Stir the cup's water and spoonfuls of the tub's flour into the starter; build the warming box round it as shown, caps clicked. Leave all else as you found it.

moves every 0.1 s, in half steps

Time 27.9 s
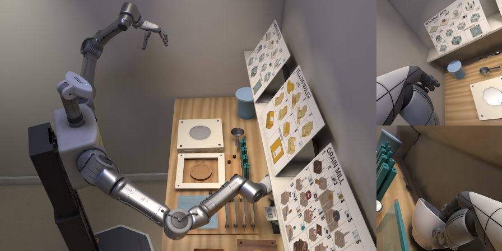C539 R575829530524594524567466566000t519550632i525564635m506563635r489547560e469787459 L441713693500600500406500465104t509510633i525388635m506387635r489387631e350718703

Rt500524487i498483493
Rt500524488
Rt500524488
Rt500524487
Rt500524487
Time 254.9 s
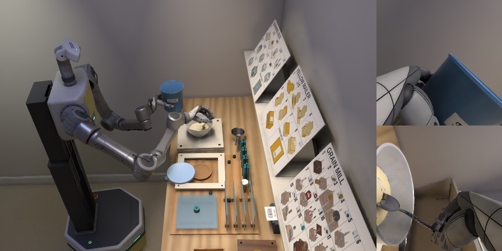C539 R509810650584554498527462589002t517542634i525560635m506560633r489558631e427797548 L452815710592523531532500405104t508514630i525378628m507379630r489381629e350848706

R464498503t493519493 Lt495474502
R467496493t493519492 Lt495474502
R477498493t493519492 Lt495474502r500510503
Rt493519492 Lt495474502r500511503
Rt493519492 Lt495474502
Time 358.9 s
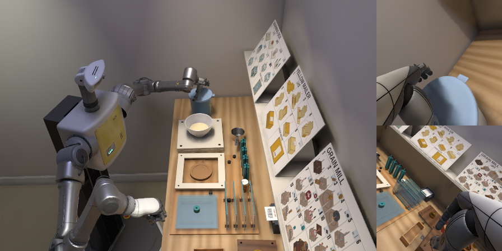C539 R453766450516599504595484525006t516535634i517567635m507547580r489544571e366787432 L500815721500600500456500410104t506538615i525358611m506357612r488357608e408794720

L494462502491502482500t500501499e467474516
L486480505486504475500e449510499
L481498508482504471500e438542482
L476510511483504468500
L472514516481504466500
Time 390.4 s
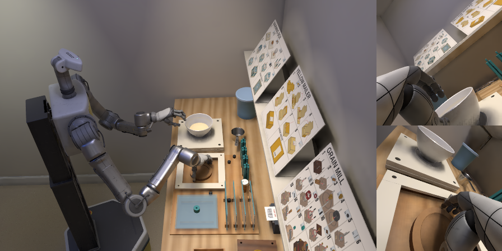C539 R493850588501600501554498584104t508479627i525624628m506624629r489625624e415823513 L469820660576564512436576490039t514477634i525422635m507421635r489456571e350842700

Rt501505502i500494503m500495503r500496503
Rt500503502i500493504m500494503r500496503
Rt500503502i500493504m500495503r500496503
Rm500495503r500495503
Rt500499499i500497501m500494502r500495503
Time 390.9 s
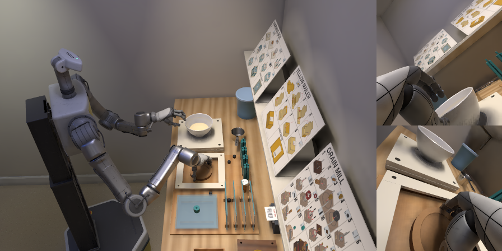C539 R493849588501600501554498584104t508482629i525617633m506617634r489618629e415823513 L468819660576564512436576490039t514477634i525422635m507421635r489456571e350841700

Rm500493502r500495502
Rm500493501r500495501
Rr500495501 L498498501
Rm500499500r500495500
Rt500506502i500495502
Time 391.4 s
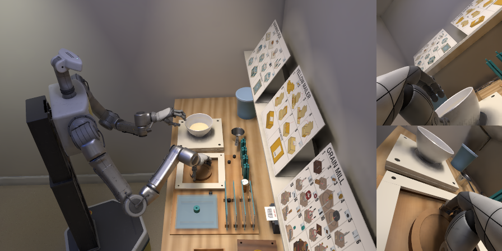C539 R493849588502600502554498584104t508480628i525615634m506613635r489611631e415823513 L469820660576564512436576490039t514477634i525422635m507421635r489456571e350841700

Rt500511503i500493502m500498500
Rt500514504i500492503m500496501r500497501
Rt500511503i500491503m500495501r500496501
Rt499509502i499490503m500494501
Rt499508501m500493501
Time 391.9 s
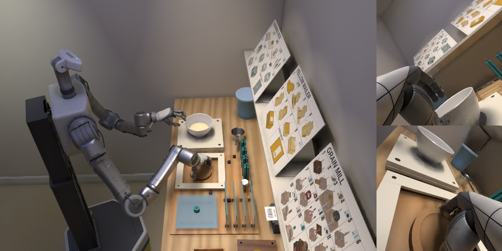C539 R493849588502600502554498584104t508484630i525616634m506615635r489611631e415823512 L469819660576564512436576491039t514477634i525422635m507421635r489456571e350841700

Rt499508501
Rt499508501 L498500501
Rt499508502 L504512502
Rt499508502 L512526503
Rt499508502 L519536505
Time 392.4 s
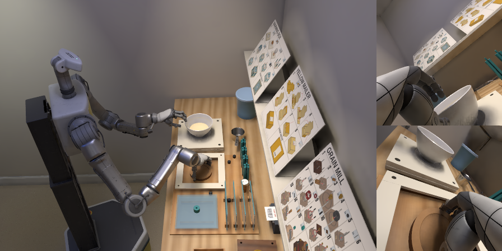C539 R493849588502600502554498584104t508483629i525615634m506614635r489611631e415823512 L470823660575565512436576490039t514477634i525422635m507421635r489456571e349842699

Rt498508502 L522536506
Rt498508501 L516532505
Rt498508501 L511522504
Rt498508501r501495501 L504512502
Rt498508501 L501502502
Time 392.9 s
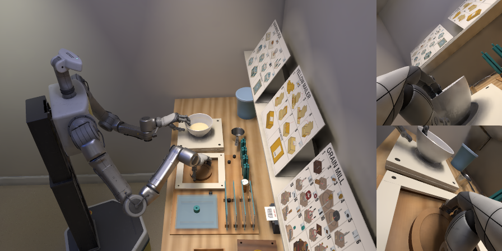C539 R493849588502600502554498584104t508483629i525615634m507614635r489611631e415823512 L475830661575564512436576490039t514477634i525422635m507421635r489456571e349842697

Rt498508501
Rt498508501 Lt500498500i500502500m500501500
Rt498507501 Lt501495500i500505500m500505500
Rt498507502
Rt498507502 Lt501496500i500505500m500505500
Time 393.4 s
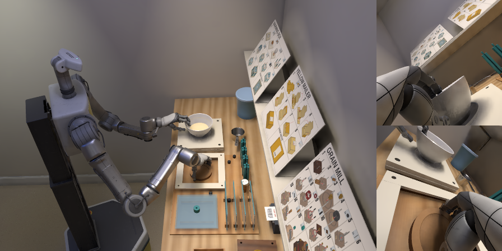C539 R493849588502600502554498584104t508483629i525615634m507614635r489611631e415823512 L475830661576564512436576490032t515473634i525426635m507425635r489456571e349842697

Rt498508502 Lt501496500i500505500m500505500
Rt498508501 Li500505500m500505500
Rt498508501 Lt501496500i500505500m500505500
Rt497507501 Lt501496500i500505500m500505500
Rt497507501 Li500505500m500505500
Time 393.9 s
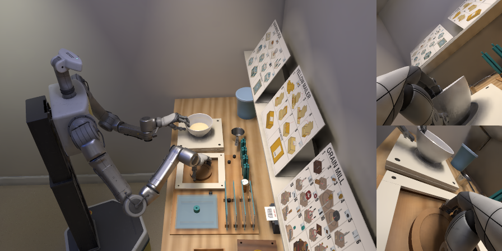C539 R493849588502600502554498584104t508483629i525615634m507614635r489610631e415823512 L475830661576564512436576490019t516468634i525433636m507432635r489456571e349842697

Rt497507501 Lt501496500i500505500m500505500
Rt497507501 Lt501496500i500505500m500505500
Rt497507501 Lt501496500i500501500m500505500
Rt497507502 Lt501496500m500505500
Rt497507502 Lt501496500m500501500
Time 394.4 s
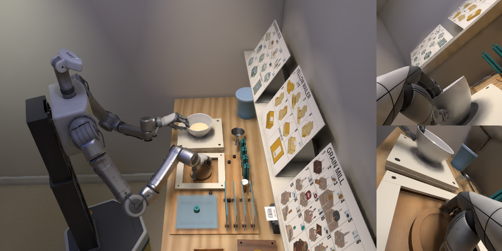C539 R493849588502600502554498584104t508483629i525614634m507614635r489610631e415823512 L475830661576564512436576490009t516462634i526436636m507439636r489456571e350842697

Rt497508502 Lt501496500
Rt497508501 Lt501496500m500500499
Rt498508501 Lt501496500
Rt497507501 Lt500500499i500503499m500502499
Rt497507501 Lt501488495i499509497m499508496r500500499
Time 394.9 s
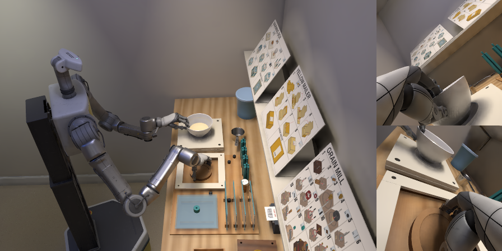C539 R493849588502600502554498584104t508483629i525614634m507614635r489610631e415823512 L475830661576565512436576490005t517458634i526436636m507438636r489456571e349842697

Rt497507501 Lt503475489i497515494m499515493r500500497
Rt497507502 Lt504467483i496518492m499518490
Rt497508502 Lt504468484i497516493m499517491r500500497
Rt497508502 Lt503469484r500500497
Rt498508501 Lt503470485r500500497
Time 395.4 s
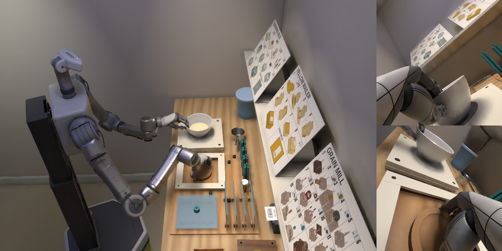C539 R493849588502600502554498584104t508483629i525614634m507614635r489610631e415823512 L475830661575565512436576490000t518456633i526439634m510441635r489456567e350842697

Rt498508501 Lt503470484r500500497
Rt498508501r501495501 Lt503470484i496515494r500499497
Rt498507502 Lt503470484r500499497
Rt498507502 L497496500t503470485r500499497
Rt498508502 L497494500t503470485
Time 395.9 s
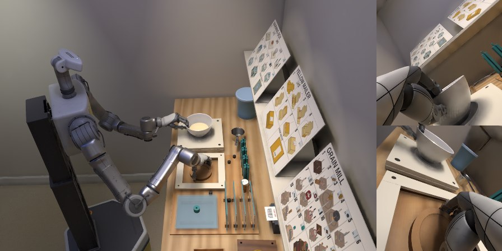C539 R493849588502600502554498584104t508482629i525614634m507614635r489610631e415823512 L475830661575565512436576490000t518455633i525439635m510441635r489455562e350842697

Rt498508502i499491503 Lt504470485r500499498
Rt498508501 Lt504470485
Rt498508501 Lt504470484m495517490r500498499
Rt498508501 Lt504470484
R497494500t498508502 L497490502t504469484i498515494
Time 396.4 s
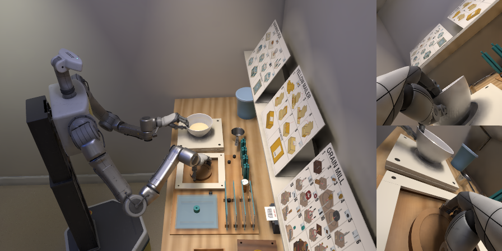C539 R493849588502600502554498584104t508483629i525615634m507614635r489610631e415823512 L475830661575565512436576490000t518456633i525439635m510441635r489453560e350842697

R497482500t498508502 L497480502t504469484
R496470501t498508502 L496472501t504469484
R496460501t498508501i499492502m499495501 L494470499t504469484i497514494e513494507
R496462501t498508501 L496470501t504469484m495518489e513494507
R498468501t498508501 L497470502t504469484i497513495e511494504
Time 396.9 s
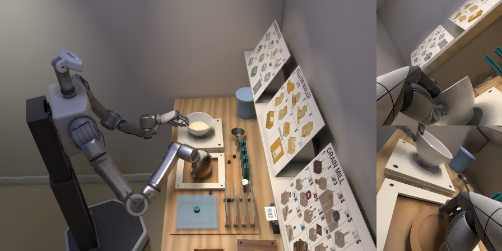C539 R493842588501600501554498584104t508483629i525613634m506613635r489610631e418821511 L475825661575565512435576490000t518456633i526440634m510440635r489453560e352841699

R498480501t498508502m500494501 L496478501501500494500t504469484e507496502
R498490501t498508502 L496488501t504469484m499517490
Rt498508502r500495501 Lt504469484i497514494
R496496501t498508501 Lt504469484m501516491
Rt498508501 Lt504469484m503515491
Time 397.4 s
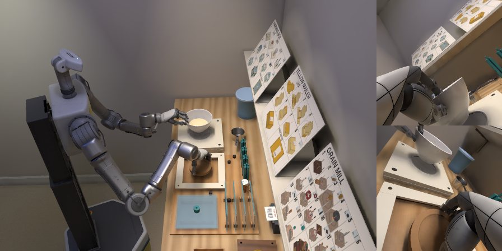C539 R493840588501600501554499584104t508483629i525613634m506613635r489610631e419820511 L475823661575565512436576490000t518456633i525439635m502442635r489453560e353841699

Rt498508501 Lt504469484i498515494m504514492
Rt498508502 Lt503469484
Rt498508502 Lt503469484i497515494m499516490
Rt498508502 L494496502t503469485m495518489
Rt498508501 Lt503469485i497513495m496520488
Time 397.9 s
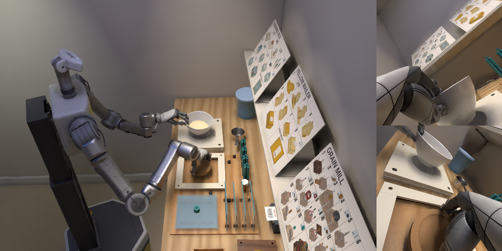C539 R493840588501600501554499584104t508483629i525613634m506613635r489610631e419820511 L475823661575565511436576491001t518456633i525439635m502440636r489453560e353841699

Rt498508501 Lt503469484m503517490
Rt498508501 Lt503469484i498516494m501513493
R498494501t497508502 L497494502t503469484i497515494m499514492
R498482504t497508502i500493502 L497488515t503469484m498517490
R497466510t497508502 L496482534499498496500t503469484i496512495m499519488
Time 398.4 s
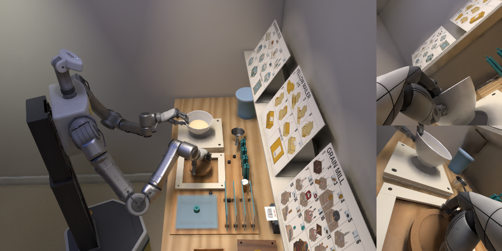C539 R493838588501600501554498584104t508483629i525613634m506613635r489610631e420819511 L475822662575565512436576491000t517456633i526440635m511440636r489453560e353840700

R498456530500502500500t497508501 L493482553500496497500t503469484m494519488
R499454551501502502500t497508501 L490484566500494497500t503469484
R502462574t497508501 L489488574500494497500t503469484i498513495m499518489e485486542
R504472590501498502500t497508501 L488492575502494499500t503469484i498515494
R503482599503496500500t497508502e541502582 L488492575502492499500t503469484m497516490
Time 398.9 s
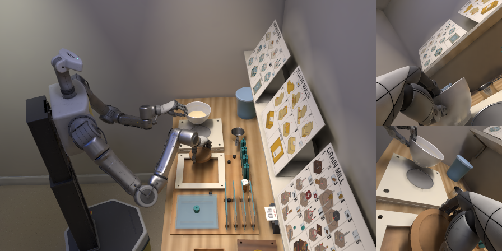C539 R494829604500600502555499584104t508483629i525613634m506613635r489610631e430817522 L474820680574565515436576488000t518456633i525439635m507441635r489453560e349837711

R503486599t497508502i499493502 L487494574500492500500t503469484
R503488599502496499500t497508502 L488494573500492500500t503469484
R503490599t497508501 L488492573502492499500t503469484
R503492599502498499500t497508501 L488492570502492499500t503469484i498514494e485482537
R502496597502498499500t497508501 L489492564502494499500t503469484m496518489e487482535
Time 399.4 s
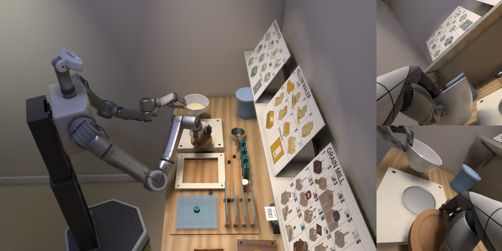C539 R496827629499600503552498585104t508483629i525613634m506613635r489610631e439816544 L471820699572567520435574483000t518456633i525439635m509441635r489453560e343833720

R499500600503498500500t497508501 L491494547502494499500t503469484e490488520
R495506598t497508501 L492494529t503469484i497512495m496518489e495494509
R491514593t497508501 L494494515t503469484e497498502
R489524584503502498500t497508502 Lt503469484e502500499
R492532567504504499500t497508502 Lt503469484
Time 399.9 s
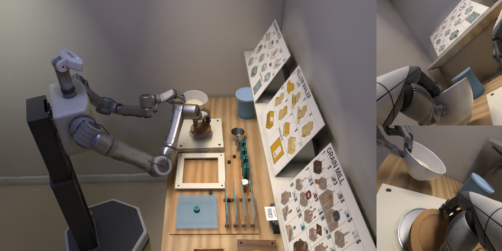C539 R496829656498600504551498586104t508483629i525613634m506613635r489610631e442814565 L470820709570568522435574481000t518456633i526439635m509441635r489453560e341831724

R490540546504506499500t497508502 Lt503469484
R491534525t497508501 Lt503469484
R495526509502502499500t497508501 Lt503469484
R498514501t497508501 Lt503469484
Rt497508501 Lt503469484
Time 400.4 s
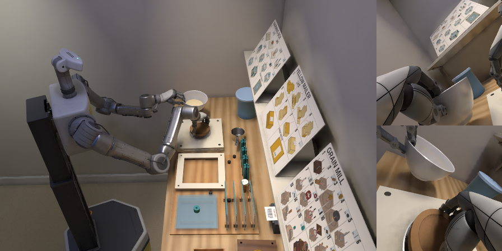C539 R495838666498600505554497584104t508483629i525613634m506613635r489610631e438817571 L470820709570567522435574481000t518456633i526439635m508441635r489453560e341831724

Rt497508501 L498494497t503469484
Rt497508501 Lt503469484
Rt497508502 Lt503469484m497519488
Rt497507502 Lt503469484
R496498495t497508502 L498494494t503469484
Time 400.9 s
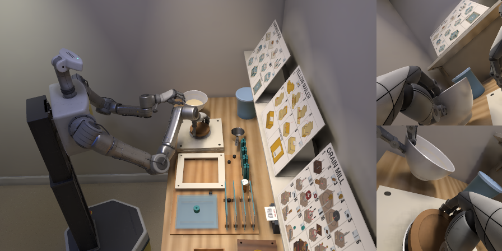C539 R495838666499600505554496584104t508483629i525613634m506613635r489610631e438817571 L470820709570567522435574481000t518456633i526439635m506441635r489453560e341831724

R498498494t497508501 Lt503469484m499518489
Rt497508501 L498494494t503469484m500517489
Rt497508501 Lt503469484
Rt497508501 Lt503469484
Rt497508501 Lt503469484m502516490
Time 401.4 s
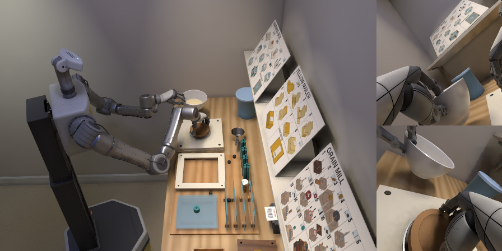C539 R495838665499600505554496584104t508483629i525613634m506613635r489610631e438817570 L470819708570567522435574481000t518456633i526439635m502442635r489453560e341831724

R496500498t497508501 Lt503469484m503515491
R498508497502502499500t497508502 Lt503469485i497514495
R498514497t497507502 Lt503470485m497518489
R498514497502500499500t497508502 Lt503470484i497513495m495520487
R496510498t497508501 Lt503470485
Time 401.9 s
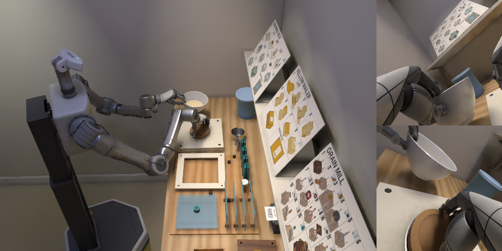C539 R494841665499600506555495584104t508483629i525613634m506613635r489610631e437819570 L470820708570567522435574481001t518456633i526439635m507439636r489453560e341831724

Rt497508501 Lt503469484m499518488
Rt498504501i500496502m500497501r500497501 Lt503469484m499516490
R499498498t500500501i500499500m500499500r500499500 L498494497t503469484m498517490
Rt500499500i500500499m500501500r500501500 Lt503469484m497518489
Rt500500499i500501499m500501499 Lt503469484
